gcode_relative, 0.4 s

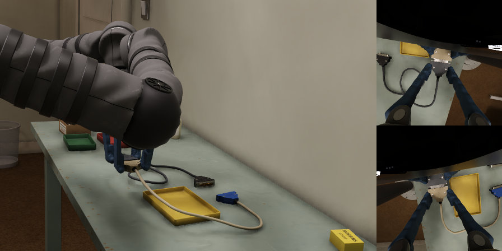R 496 0 100, 0 17 -99, 100 -3 0, 42. L 498 59 100, 0 -17 -99, -100 2 0, 42. Camera 68 -1027 460, 47 85 -24, 88 -47 6

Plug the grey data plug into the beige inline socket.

T1 G91 G1 X0.1 Y-4.0 Z0.3 A-0.8 B0.3 C-0.5 S31.9
T2 G91 G1 X0.6 Y4.0 Z-0.2 A1.2 B-0.2 C0.3 S32.1
